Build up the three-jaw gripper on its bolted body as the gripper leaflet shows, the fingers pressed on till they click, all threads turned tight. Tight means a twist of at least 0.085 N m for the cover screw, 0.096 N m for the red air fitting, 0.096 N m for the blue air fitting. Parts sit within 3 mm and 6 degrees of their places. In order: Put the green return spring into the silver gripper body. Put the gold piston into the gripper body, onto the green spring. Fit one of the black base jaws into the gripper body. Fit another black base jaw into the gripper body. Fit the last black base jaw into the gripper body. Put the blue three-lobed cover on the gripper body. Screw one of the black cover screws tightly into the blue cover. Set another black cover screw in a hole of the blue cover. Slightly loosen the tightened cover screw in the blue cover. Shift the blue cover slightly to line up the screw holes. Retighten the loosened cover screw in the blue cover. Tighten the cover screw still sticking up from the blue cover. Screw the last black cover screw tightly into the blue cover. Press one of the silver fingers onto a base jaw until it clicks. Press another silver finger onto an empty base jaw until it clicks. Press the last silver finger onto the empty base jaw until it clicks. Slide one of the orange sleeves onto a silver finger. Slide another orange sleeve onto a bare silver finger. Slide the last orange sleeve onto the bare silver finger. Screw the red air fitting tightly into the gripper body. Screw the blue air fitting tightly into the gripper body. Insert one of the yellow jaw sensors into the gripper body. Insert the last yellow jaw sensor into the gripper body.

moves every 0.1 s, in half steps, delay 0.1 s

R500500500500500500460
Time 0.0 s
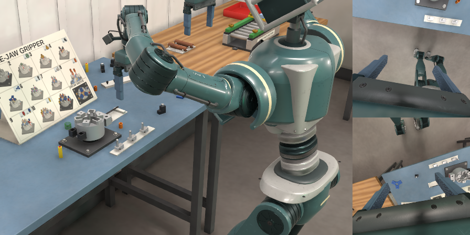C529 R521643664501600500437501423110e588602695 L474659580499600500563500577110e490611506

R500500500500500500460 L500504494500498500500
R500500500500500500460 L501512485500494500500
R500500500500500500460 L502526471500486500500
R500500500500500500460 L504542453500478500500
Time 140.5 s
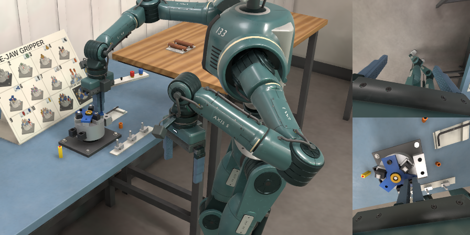C529 R439707636501600500566499575007e477635698 L507677511501600500441500581110e571654487

R501500498500610500500
R501500498500602500500
R500500500500562500500
R500500500500522500500
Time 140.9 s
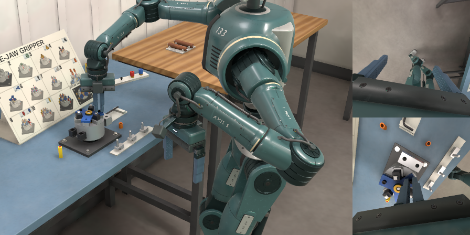C529 R439707636501600500600499505007e477635698 L507677511501600500441500581110e571654487

R500500500500496500500
hold
hold
hold
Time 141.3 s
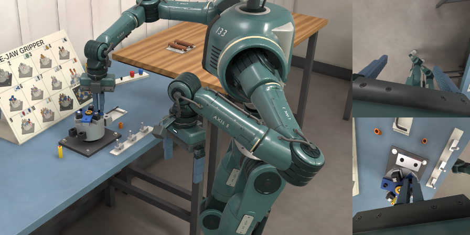C529 R439707635500600500600500499007e477635698 L507677511501600500441500581110e572654487

hold
R500500500500518500500
R500500500500532500500
R500500500500524500500
hold
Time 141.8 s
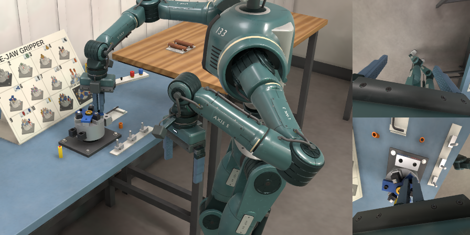C529 R439707635500600500599500486007e477635698 L507677511501600500441500581110e572654487

hold
R500500500500502500510
R500500500500502500507
hold
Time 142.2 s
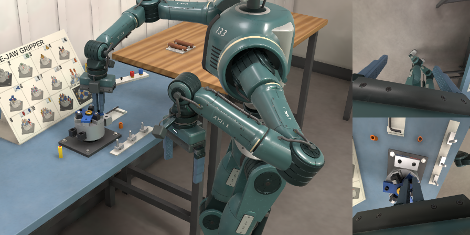C529 R439707635500600500599500484016e477635698 L507677511501600500441500581110e572654487

hold
R500498500
R500490500
R501478503500498500500
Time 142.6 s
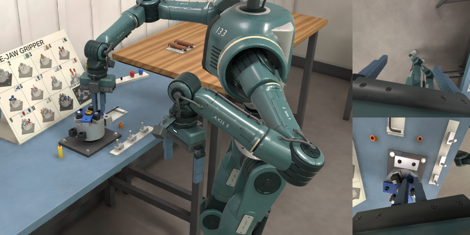C529 R439706635500600500599500483014e477634698 L507677511501600500441500581110e572654487

R502468520500490500500
R502466543500480500500
R505478578500466500500
R508490604500452500500
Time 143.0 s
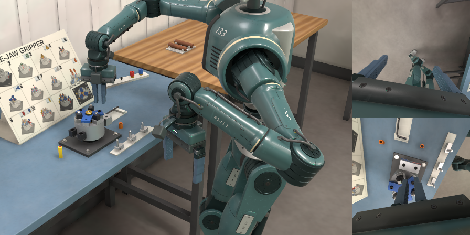C529 R440700645500600500600500499014e481631707 L507677510501600500441500581110e572654487

R510498618500446500500
R509500622500444500500
R510502624500444500500
R510500624503442499500e561496568
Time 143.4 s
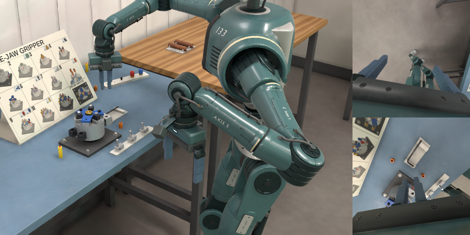C529 R442700671500600500592500539014e493631726 L507677511501600500441500581110e572654487

R510500624503442499500e562492560
R508500623500442500500
R509500626500442500500
R509500626502442501500
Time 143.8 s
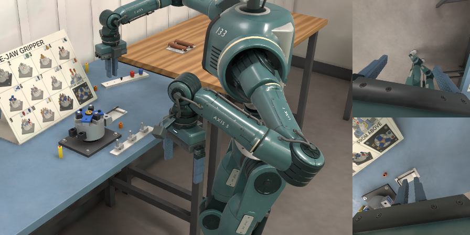C529 R443700695500600500571500570014e504630735 L507677511501600500441500581110e571654487

R508506623502442501500
R509512622500442500500
R509520622500444500500
R509528620502444501500
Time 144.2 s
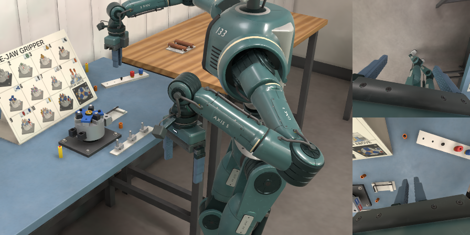C529 R445701722500600499535501594014e516632743 L507677511501600500441500581110e571654487

R510538611502446501500
R508544604502450501500e505506504
R506544587502460501500
R502540566500470500500
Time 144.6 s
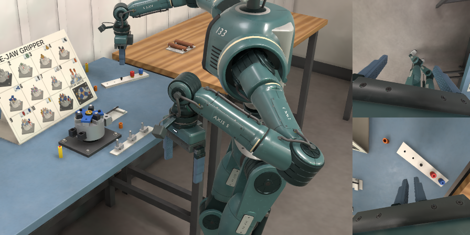C529 R447710746500600500498500600014e520634745 L507677511501600500441500581110e571654487

R504536537500482500500
R500526513502492501500
R499512502
R500504500
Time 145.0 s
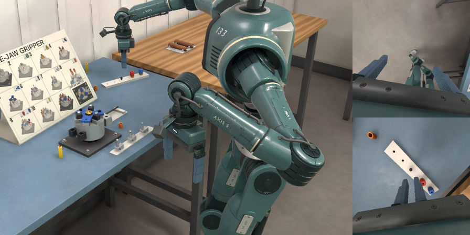C529 R447717753500600500486500599014e518637744 L507677511501600500441500581110e572654487

hold
hold
R496510499500500500505
R492524499
R487546500
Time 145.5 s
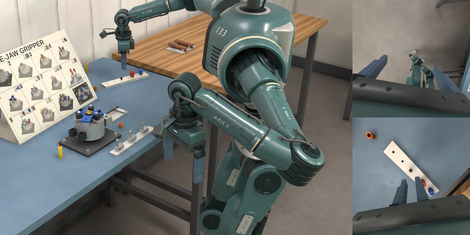C529 R447719753500600500486500599019e517638743 L507677511501600500441500581110e572654487

R485562499
R489552501
R496534501
R500516500
